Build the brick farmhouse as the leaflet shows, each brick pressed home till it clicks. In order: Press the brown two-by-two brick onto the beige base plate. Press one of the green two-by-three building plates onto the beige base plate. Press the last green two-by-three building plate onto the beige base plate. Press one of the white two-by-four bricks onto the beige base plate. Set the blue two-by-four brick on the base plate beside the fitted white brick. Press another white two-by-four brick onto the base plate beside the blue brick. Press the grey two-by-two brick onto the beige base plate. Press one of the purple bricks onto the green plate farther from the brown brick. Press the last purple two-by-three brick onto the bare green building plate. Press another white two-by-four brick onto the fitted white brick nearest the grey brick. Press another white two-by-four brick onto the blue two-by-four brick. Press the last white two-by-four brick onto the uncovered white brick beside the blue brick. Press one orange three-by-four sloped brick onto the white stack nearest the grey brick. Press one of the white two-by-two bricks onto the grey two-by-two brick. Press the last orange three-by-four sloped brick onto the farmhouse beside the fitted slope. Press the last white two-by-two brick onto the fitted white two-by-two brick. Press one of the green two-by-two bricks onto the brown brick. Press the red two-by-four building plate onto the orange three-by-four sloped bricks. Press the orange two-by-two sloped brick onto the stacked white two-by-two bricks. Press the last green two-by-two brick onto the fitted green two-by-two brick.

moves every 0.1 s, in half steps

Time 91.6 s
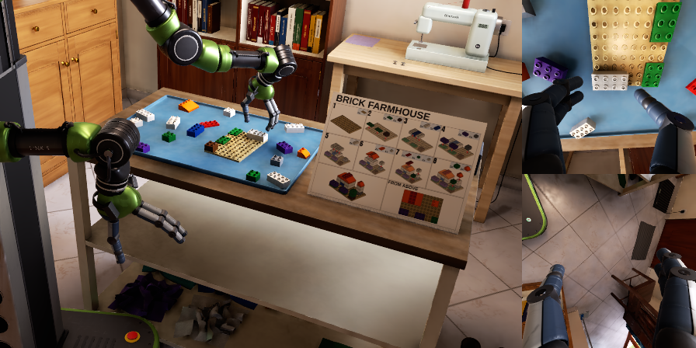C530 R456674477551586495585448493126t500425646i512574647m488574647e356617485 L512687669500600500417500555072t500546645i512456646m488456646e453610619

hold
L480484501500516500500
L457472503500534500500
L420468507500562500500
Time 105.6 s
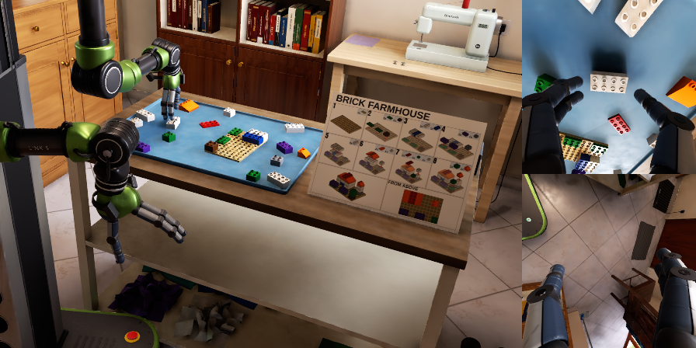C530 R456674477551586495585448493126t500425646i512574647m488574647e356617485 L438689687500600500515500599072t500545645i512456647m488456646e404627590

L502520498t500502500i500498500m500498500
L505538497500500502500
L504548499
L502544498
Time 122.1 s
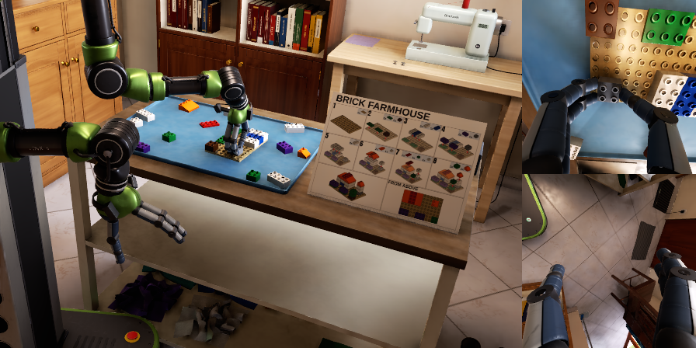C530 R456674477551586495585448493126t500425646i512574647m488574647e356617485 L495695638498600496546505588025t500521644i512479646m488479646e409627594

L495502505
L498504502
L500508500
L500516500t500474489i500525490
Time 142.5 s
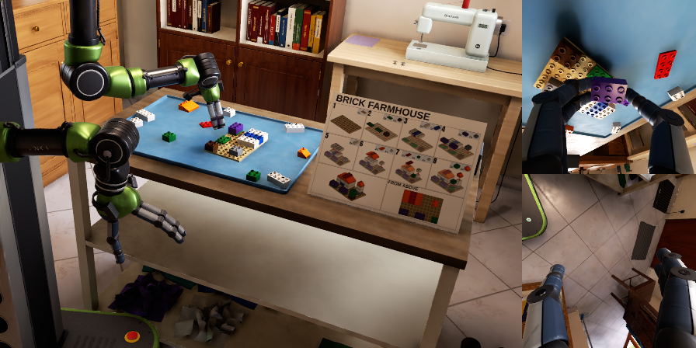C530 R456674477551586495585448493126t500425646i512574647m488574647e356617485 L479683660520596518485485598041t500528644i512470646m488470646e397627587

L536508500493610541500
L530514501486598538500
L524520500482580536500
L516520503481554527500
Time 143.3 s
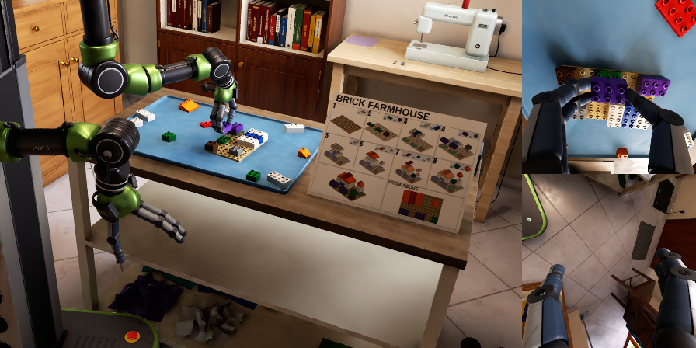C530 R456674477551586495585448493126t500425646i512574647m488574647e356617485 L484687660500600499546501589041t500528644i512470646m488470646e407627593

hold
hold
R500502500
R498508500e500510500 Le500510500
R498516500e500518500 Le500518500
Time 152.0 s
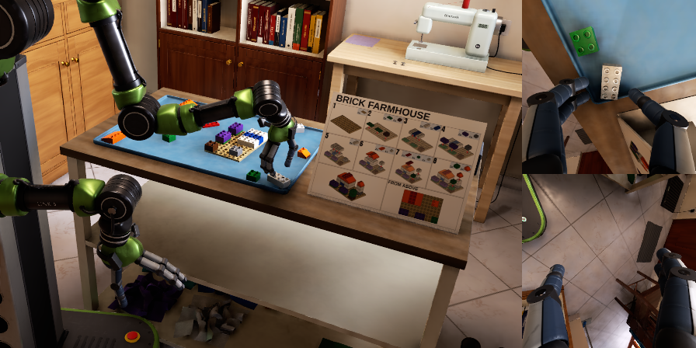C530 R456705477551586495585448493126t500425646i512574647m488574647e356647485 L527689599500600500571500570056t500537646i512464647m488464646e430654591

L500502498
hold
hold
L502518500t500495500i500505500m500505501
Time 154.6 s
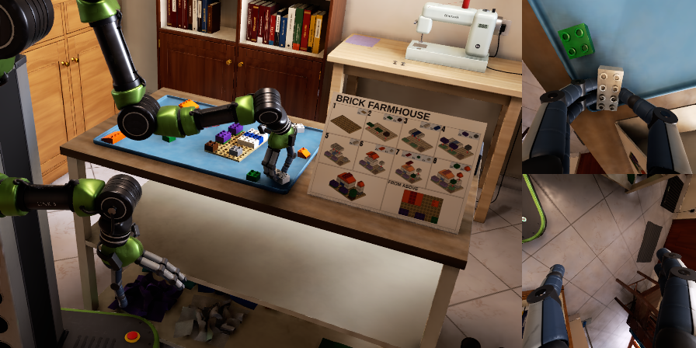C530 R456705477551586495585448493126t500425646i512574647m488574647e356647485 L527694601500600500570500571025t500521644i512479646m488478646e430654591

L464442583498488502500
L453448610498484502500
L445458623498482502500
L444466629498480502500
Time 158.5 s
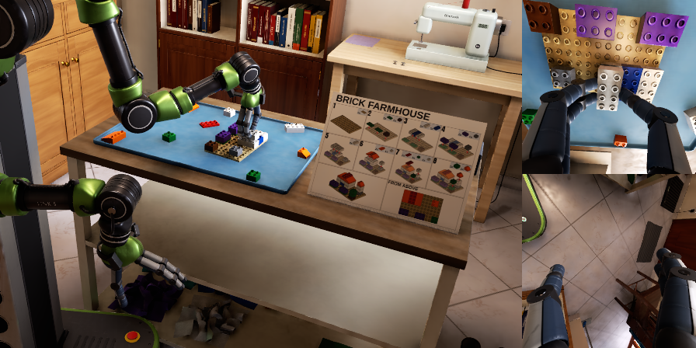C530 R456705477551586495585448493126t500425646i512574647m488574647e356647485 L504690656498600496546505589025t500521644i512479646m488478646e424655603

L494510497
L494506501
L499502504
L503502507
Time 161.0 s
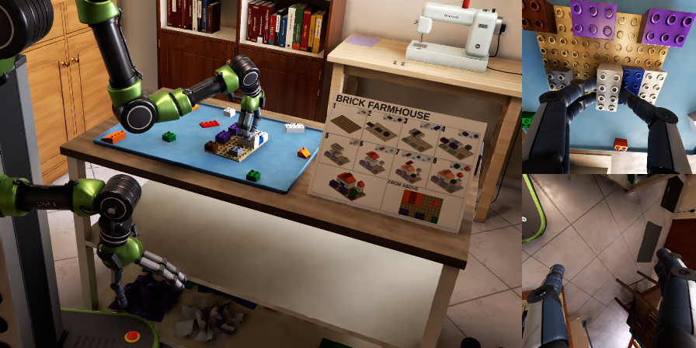C530 R455705477551586495585448493126t500425646i512574647m488574647e356647485 L505692656498600496546505588025t500520643i512478646m488478646e424655602

hold
L498500500t500480492i500519494m500519494
L498498498t500493498i500507499m500507499
L498496498t500501500i500499500m500499500
L498490500t500502500i500498500m500498500
L498470500t500502500i500497500m500497500
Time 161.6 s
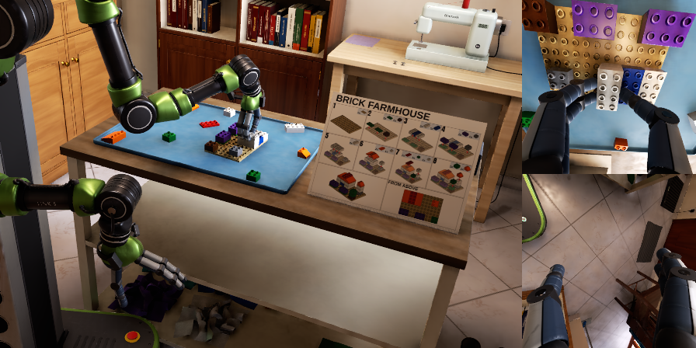C530 R456705477551586495585448493126t500425646i512574647m488574647e356647485 L504691656498600496546505589028t500522644i512477647m488476647e424655602

L489446504500498500500t500503500i500496500m500496500
L459434517500486500500t500514501i500488500m500488500
L419440535500472500500t500519501i500483500m500483500
L386454550502458500500t500517501
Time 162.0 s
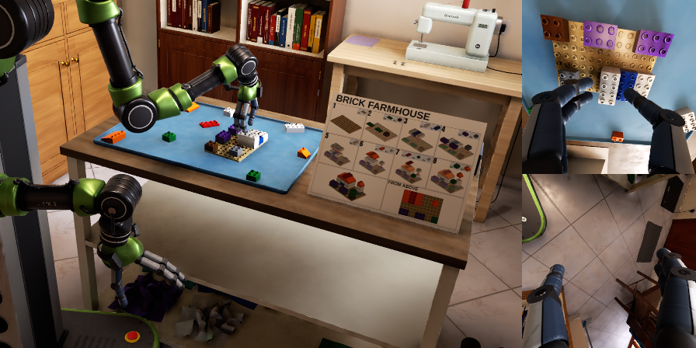C530 R456705477551586495585448493126t500425646i512574647m488574647e356647485 L500683658498600495541505591050t500534645i512466647m488466647e424655603

L367470559502450500500
L360480562504446503500i500496500
L358488561504444503500
L358494561504442503500
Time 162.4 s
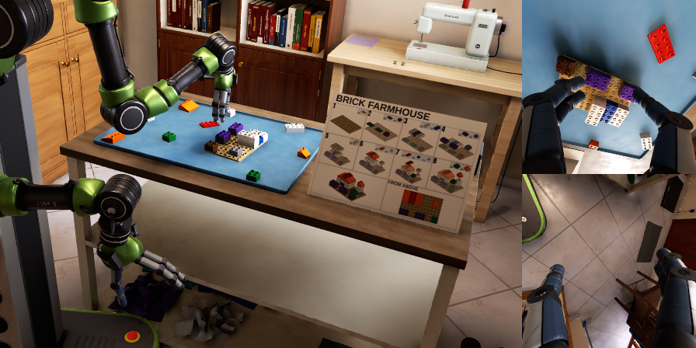C530 R455705477551586495585448493126t500425646i512574647m488574647e356647485 L479679668499600496514504599068t500543645i512458647m488458647e416656601

L356498561504440503500t500501500
L356502563502440502500
L356504563502438502500
L358508563504438503500
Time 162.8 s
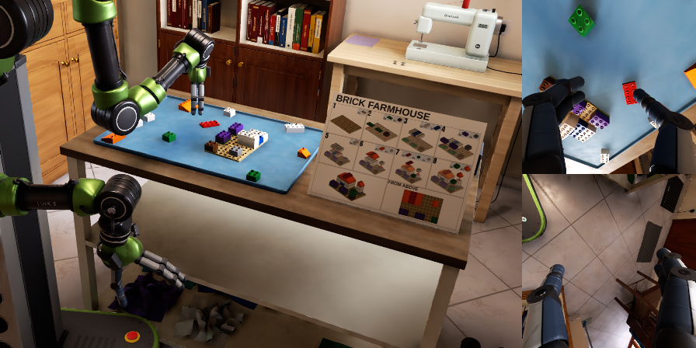C530 R456705477551586495585448493126t500425646i512574647m488574647e356647485 L460679677500600497486503599069t500544645i512458647m488458647e411657600

L358510563504438503500
L358514561504438503500
L358518561504438503500
L360524562502440500500
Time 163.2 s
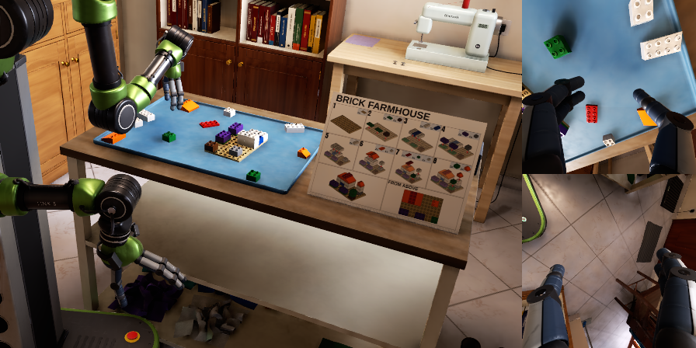C530 R455705477551586495585448493126t500425646i512574647m488574647e356647485 L435681688500600498450502587069t500544645i512458647m488458647e409657601

L367532559502442500500
L388538550502452500500
L415540536502464502500
R500500498 L448532522
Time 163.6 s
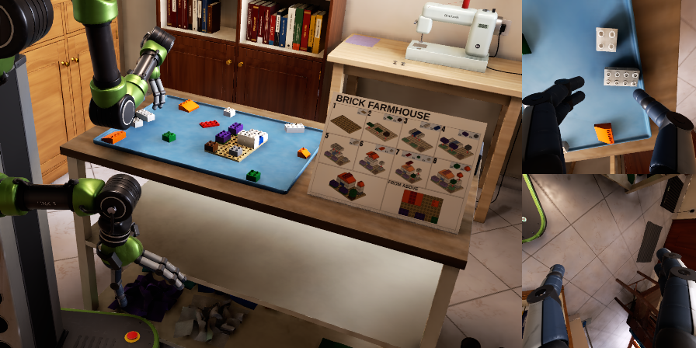C530 R455704478552586495585448493126t500425646i512574647m488574647e356647485 L416687697501600499428502569069t500544645i512458647m488458647e408657605

L474518510502490502500
hold
hold
hold
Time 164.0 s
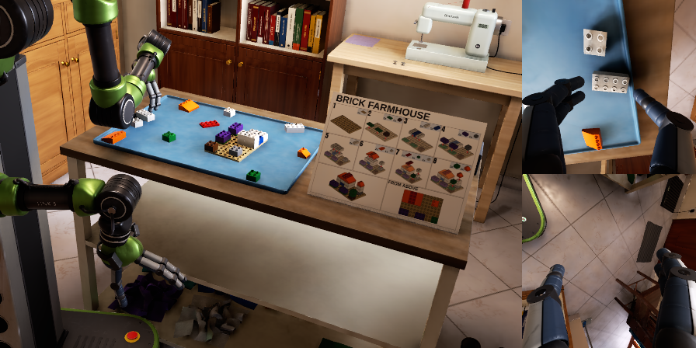C530 R456705477551586495585448493126t500425646i512574647m488574647e356647485 L413689698500600499425500566069t500544645i512458647m488458647e408656606

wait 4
L500498500
hold
hold
L502516500t500503500i500497500m500496500
L502530500502500500500
L502542500i500497500m500497500
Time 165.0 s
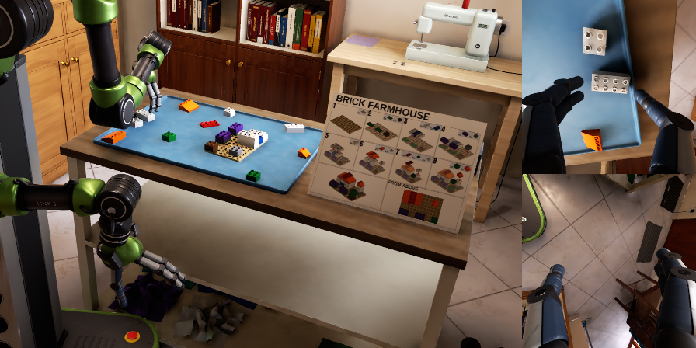C530 R456704477552586495585448493126t500425646i512574647m488574647e356647485 L413690699500600499425500566071t500545645i512456647m488456647e408656606

L500540500
L500530498
L501516496
L510506489
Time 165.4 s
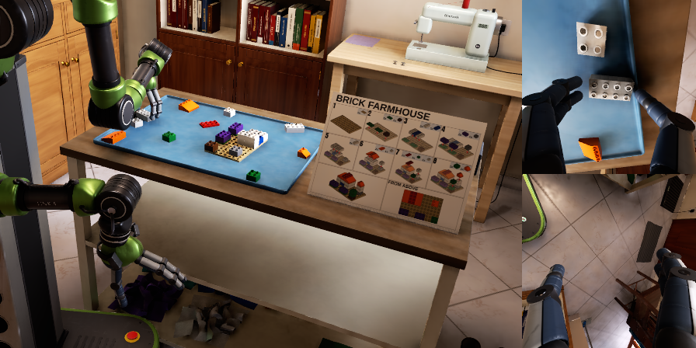C530 R456704477551586495585448493126t500425646i512574647m488574647e356647485 L413696699500600500425500566075t500547645i512455647m488455647e408657604

L519500483
L526500476
L527498474
L519498481
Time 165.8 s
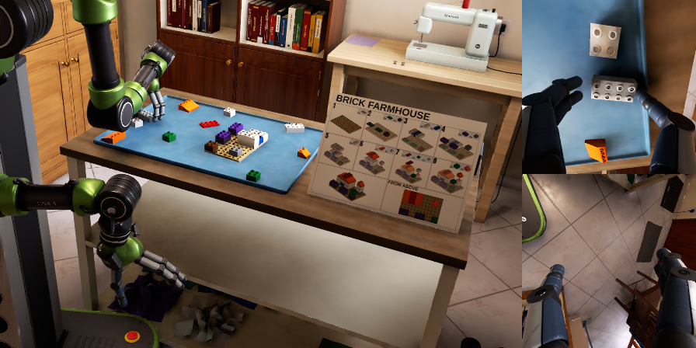C530 R456705477552586495585448493126t500425646i512574647m488574647e356647485 L417697696500600500425500566075t500547645i512455647m488455647e408657602

L510496488
L503484496
L498468500
L495456503
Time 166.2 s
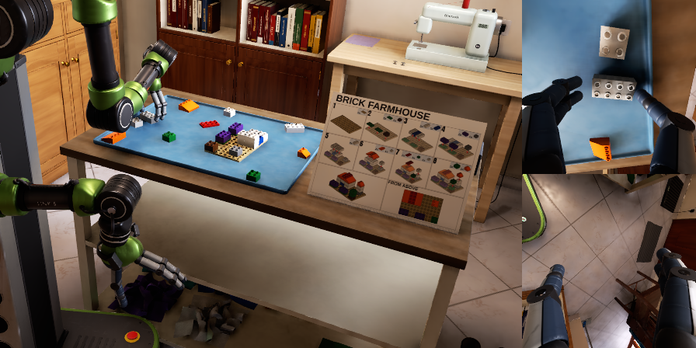C530 R456705477551586495585448493126t500425646i512574647m488574647e356647485 L418696694500600500425500566075t500547645i512455647m488455647e408657602

L495452503
L496464501
hold
hold
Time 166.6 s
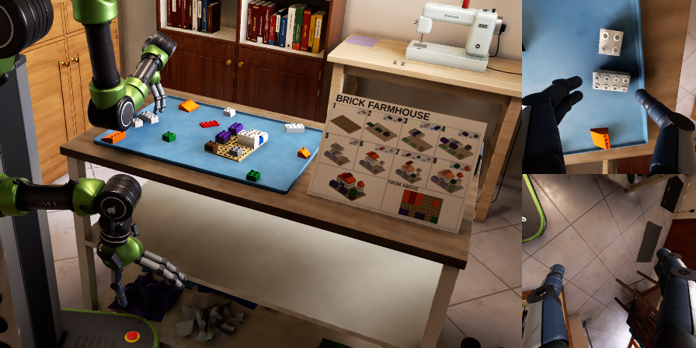C530 R456705477552586495585448493126t500425646i512574647m488574647e356647485 L417689695500600500425500566075t500547645i512455647m488455647e408657603

hold
hold
L498520502500502498500
L496538501
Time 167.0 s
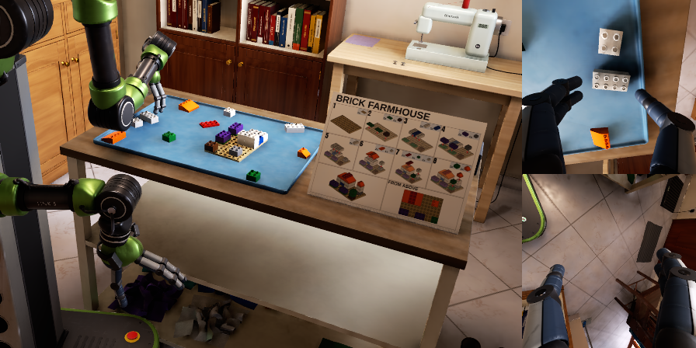C530 R456705477551586495585448493126t500425646i512574647m488574647e356647485 L417690695500600500425500566075t500547645i512455647m488455647e408657603

L494550501
L496546501500502500500
L498532500
hold
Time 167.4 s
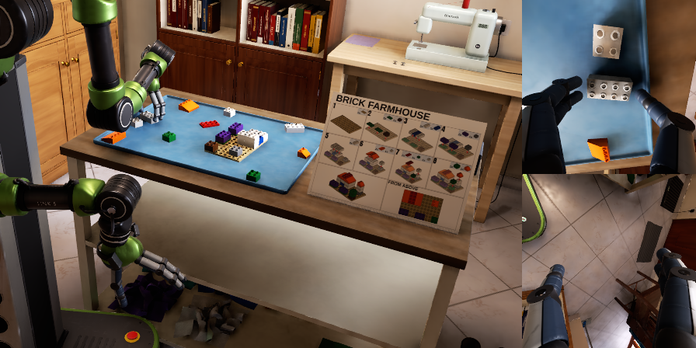C530 R456705477552586495585448493126t500425646i512574647m488574647e356647485 L417697696500600500426500567075t500547645i512455647m488455647e408657602

hold
hold
hold
Lt500495501i500504500m500504500
Lt500494500i500505500m500505500
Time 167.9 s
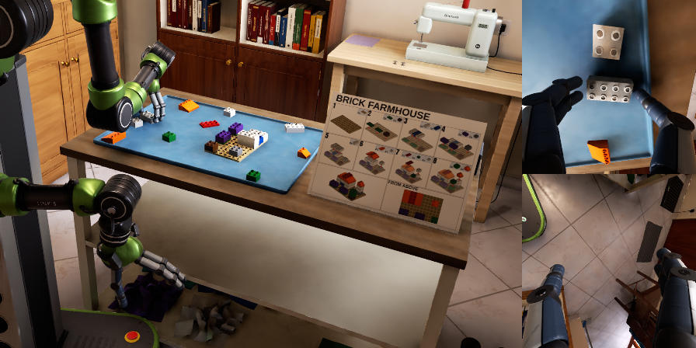C530 R456705477552586495585448493126t500425646i512574647m488574647e356647485 L417697695500600500426500567071t500545645i512456647m488456647e408657602

hold
Lt500495500i500505500m500505500
Lt500495500i500505500m500505500
Lt500495500i500505500m500505500
Lt500499500i500501500m500501500
Lt500488498i500509499m500509499
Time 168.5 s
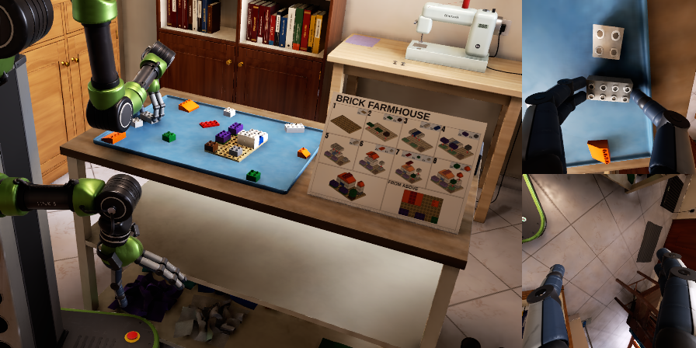C530 R456705477552586495585448493126t500425646i512574647m488574647e356647485 L417697695500600500426500567061t500539645i512461647m488461647e408657602

Lt500476494i500518497m500518497
Lt500467490i500526494m500525494
L500496498502498500500t500469490m500526494
L503480496514496498500t500469490i500528493m500527493
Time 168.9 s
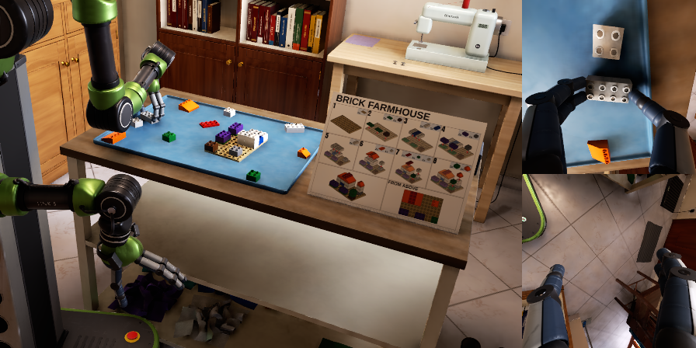C530 R456705477552586495585448493126t500425646i512574647m488574647e356647485 L417697695500600500426500567057t500536644i512462647m488462647e408657602

L510464491529488495500
L527456482551470486500
L547456473565450474500
L567460464570432459500
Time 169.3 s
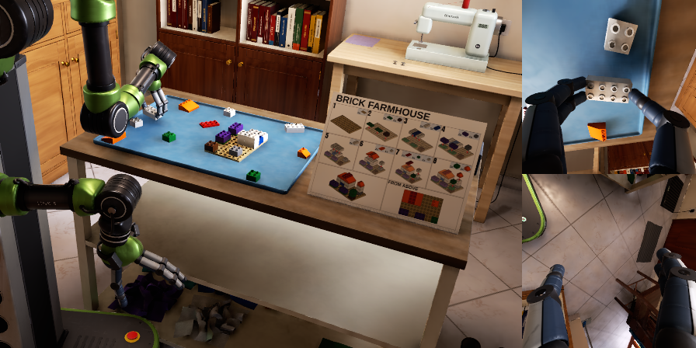C530 R456704477552586495585448493126t500425646i512574647m488574647e356647485 L420692694505597522418491556057t500536644i512462647m488462646e405658592

L577464462564422446500
L585470462552420432500
L589474464539420421500
L591478464525424411500
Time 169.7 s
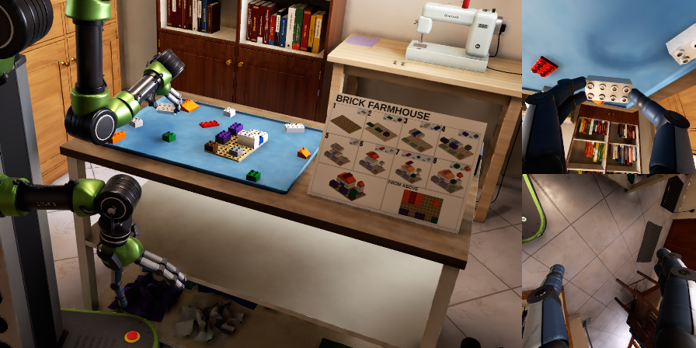C530 R456705477551586495585448493126t500425646i512574647m488574647e356647485 L434686689518581555402510516057t500536644i512462647m488462646e399657582

L593480463512428405500
L593482463496432400500
L596484461483436398500
L597484464470438398500
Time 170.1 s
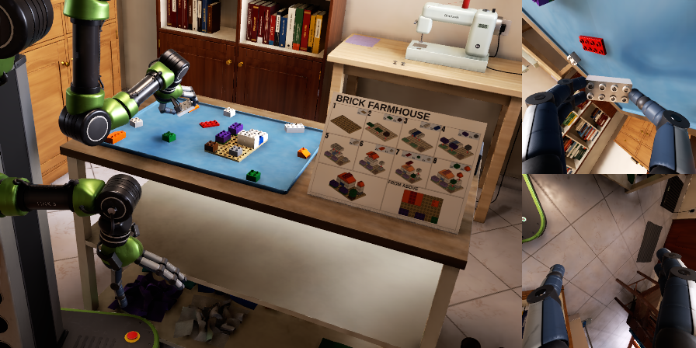C530 R456705477552586495585448493126t500425646i512574647m488574647e356647485 L449683683533566568421558481057t500536644i512462647m488462646e397656580

L599486464460440400500
L601486466449442406500
L601486466440442411500
L601486466430440419500
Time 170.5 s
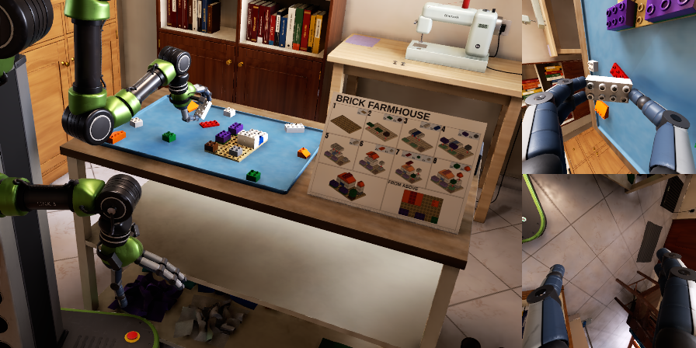C530 R456705477552586495585448493126t500425646i512574647m488574647e356647485 L465681677544562565470578446057t500536644i512462647m488462646e398657583

L603488468423438426500
L601490468417436438500
L601490468414434447500
L600492470412428459500
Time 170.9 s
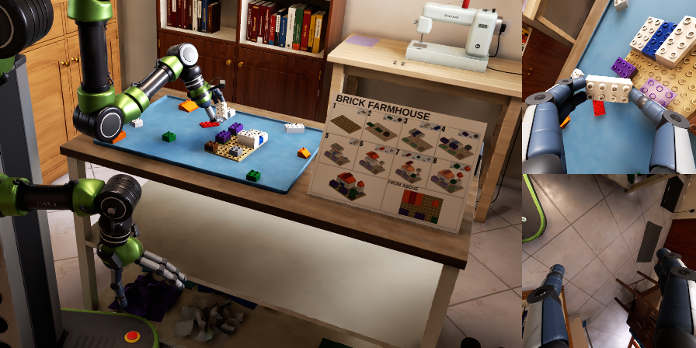C530 R456705477552586495585448493126t500425646i512574647m488574647e356647485 L481680671546571553519550416057t500536644i512462647m488462646e404657590

L598494470412424471500
L598496472413418488500
L594500471415416502500
L590504472420416519500
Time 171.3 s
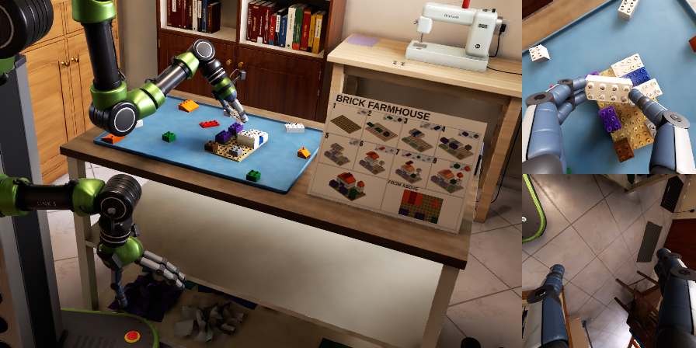C530 R456705477552586495585448493126t500425646i512574647m488574647e356647485 L496680666535588533560507420057t500536644i512462647m488462646e412657600

L581510475426420532500
L564514482440436541500
L545516487455454541500
L526512492472474532500
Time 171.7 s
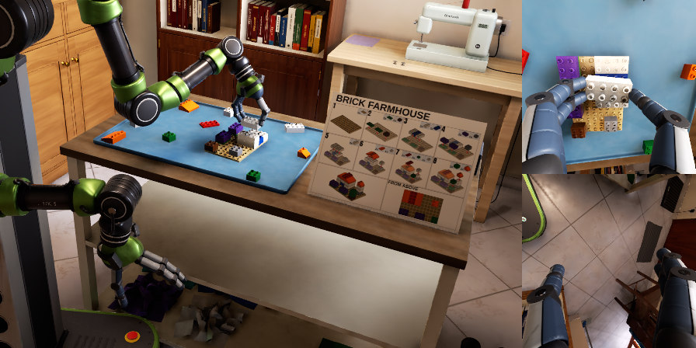C530 R456705477551586495585448493126t500425646i512574647m488574647e356647485 L507683663508599508585497448057t500536644i512462647m488462646e426653612

L511506496485486520500
L503502496
hold
hold
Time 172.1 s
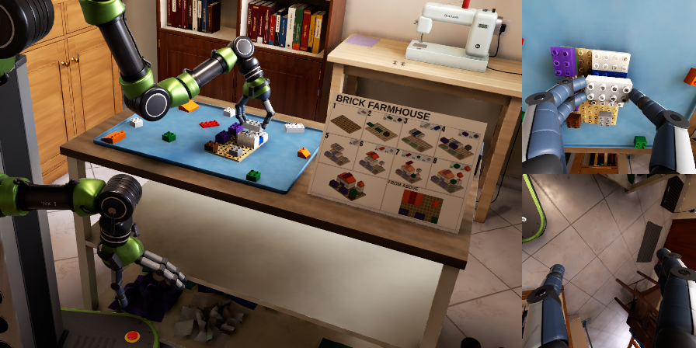C530 R456705477551586495585448493126t500425646i512574647m488574647e356647485 L508684662499600501588502453057t500536644i512462647m488462646e431651615

L498498500500500500500
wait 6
L496496499
hold
hold
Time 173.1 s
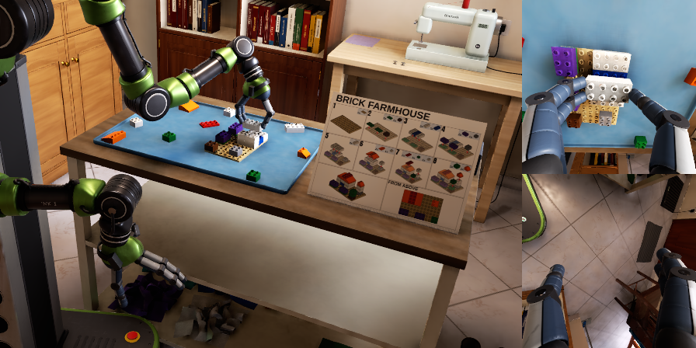C530 R456705477551586495585448493126t500425646i512574647m488574647e356647485 L508684662499600501588502453057t500536644i512462647m488462646e431651615

L498498498
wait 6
Lt500470491
hold
hold
L500500502
L502506502498498502500
L502518502
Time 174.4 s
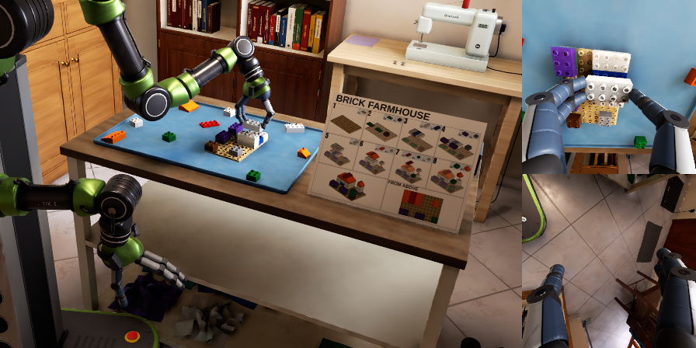C530 R456705477551586495585448493126t500425646i512574647m488574647e356647485 L508684662498600501588502453057t500536644i512462647m488462646e431651615

L500530500
L498530498500500500500
L495524495
L494514497
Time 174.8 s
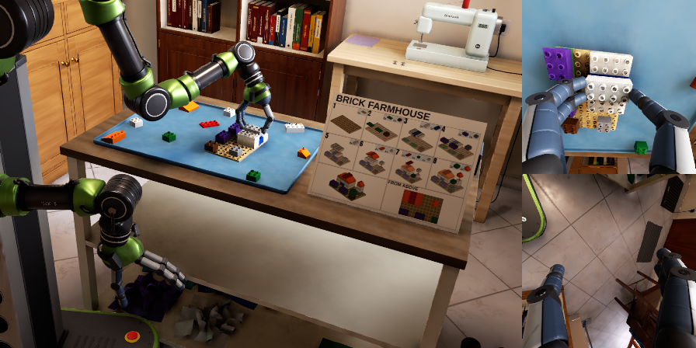C530 R456705477551586495585448493126t500425646i512574647m488574647e356647485 L508689662498600500589502454057t500536644i512462647m488462646e431651615

L492510497
L492506499
L494504497
hold
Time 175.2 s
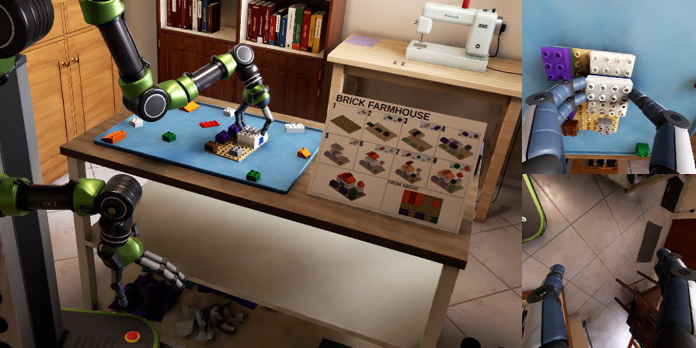C530 R456705477551586495585448493126t500425646i512574647m488574647e356647485 L508690662498600501588502453057t500536644i512462646m488462646e430652614

L499502494
L501502494
L503502492
L503502492
L503502494
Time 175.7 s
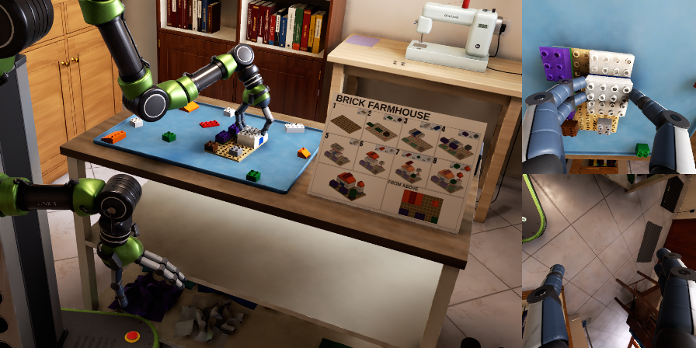C530 R456705477551586495585448493126t500425646i512574647m488574647e356647485 L508690662498600501588502453057t500536644i512462646m488462646e430652614

L500502498
L498504500
L496512499
L496520499
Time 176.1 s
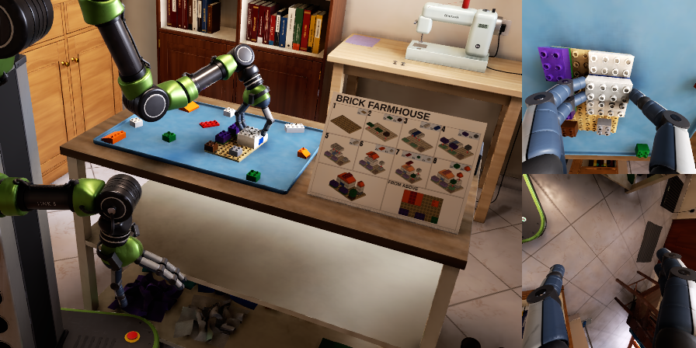C530 R456705477552586495585448493126t500425646i512574647m488574647e356647485 L508690662498600501588502453057t500536644i512462646m488462646e430651614

L496528497500500502500
L498534498501500504500
L498534498t500469490i500526494m500526494
hold
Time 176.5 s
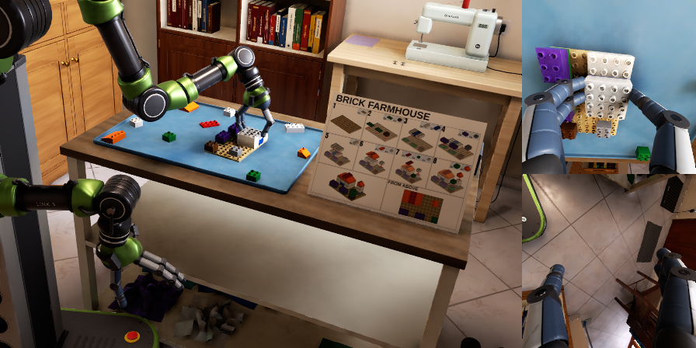C530 R455705477552586495585448492126t500425646i512574647m488574647e356647485 L508692662498600502588503453057t500535644i512461646m488461646e430651614

hold
L496526499
L496514499498500502500
L496504499496500499500
L496502499
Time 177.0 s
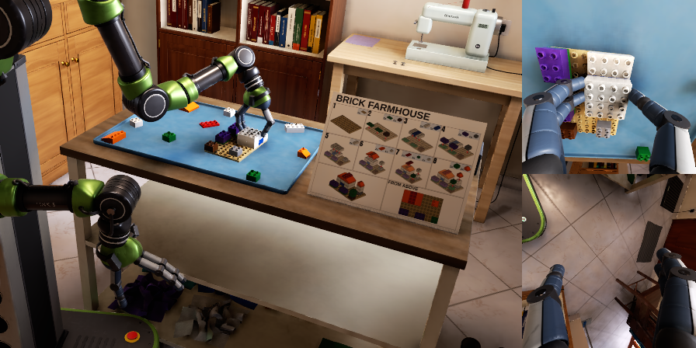C530 R455705477552586495585448493126t500425646i512574647m488574647e356647485 L508691662497600502588503453057t500535643i512461646m488461646e430651614

hold
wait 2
L496500499t500477495i500521497m500521497
L498498500t500492499i500507500m500507500
L498494500t500501500i500499500m500499500
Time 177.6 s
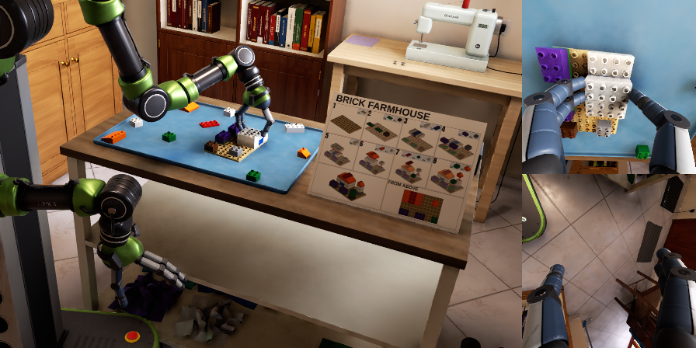C530 R456705477551586495585448493126t500425646i512574647m488574647e356647485 L508691662498600501588502453058t500536644i512460646m488460646e430651614

L498490498t500502500i500498500m500498500
L498470498t500502500i500497500m500497500
L504450503500498500500t500503500i500496500m500496500
L526442525500484498500t500509501i500494500m500494500
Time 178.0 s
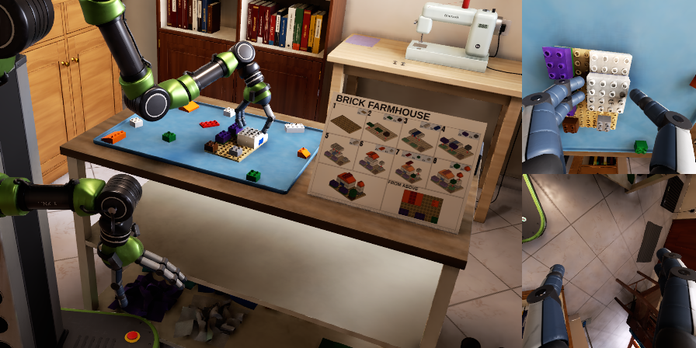C530 R456705477551586495585448493126t500425646i512574647m488574647e356647485 L508688662498600500588502453063t500538644i512458646m488458646e431651615

L555448548500468498500i500496500m500496500
L582466570500454498500i500498500
L598482583500446498500
L603498588500442498500
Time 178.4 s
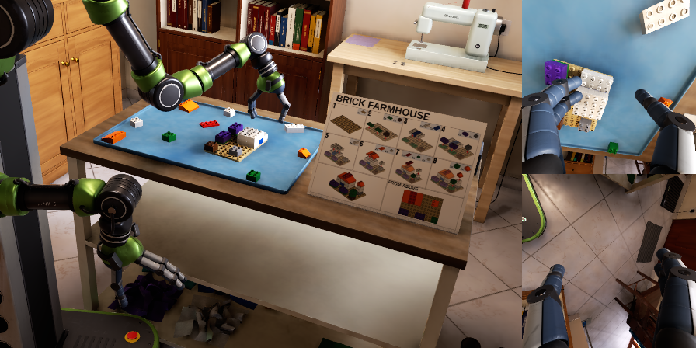C530 R456705477551586495585448493126t500425646i512574647m488574647e356647485 L521682673498600499597502476075t500547645i512454646m488454646e439646622

L605508590501442496500
L603518588503442496500
L597526585503444496500
L582534570503454496500
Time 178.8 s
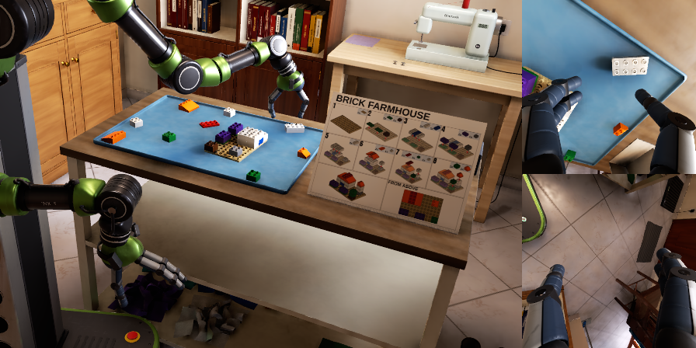C530 R456705477551586495585448493126t500425646i512574647m488574647e356647486 L537685687499600499600501507075t500547645i512454646m488454646e452636630

L560538553502466498500
L534528530502480498500
L516516513
hold
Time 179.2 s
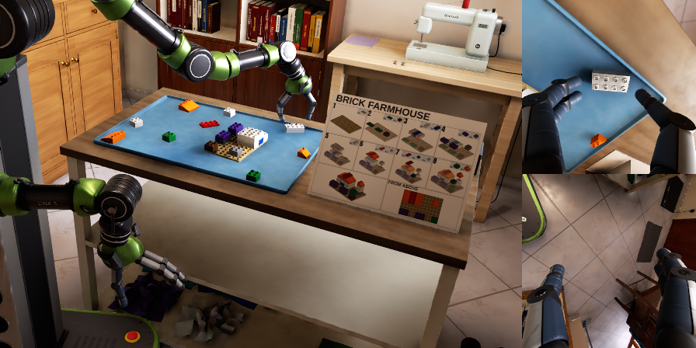C530 R456705477551586495585448493126t500425646i512574647m488574647e356647486 L544689692500600499598501519075t500547645i512454646m488454646e459628635

hold
hold
hold
L500518498
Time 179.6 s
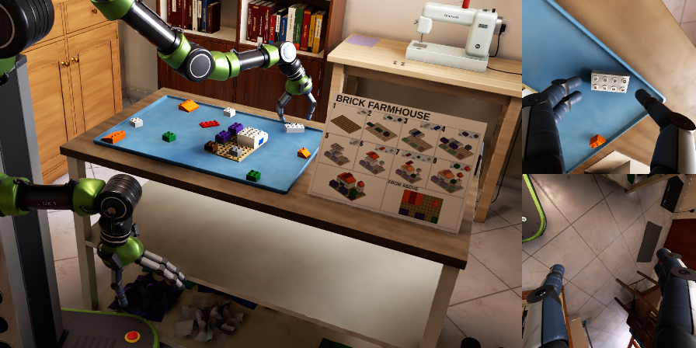C530 R456705477551586495585448493126t500425646i512574647m488574647e356647486 L544690692500600500598500519075t500547645i512454646m488454646e459628635

L500534500
L500544500
L498540500
L498528498
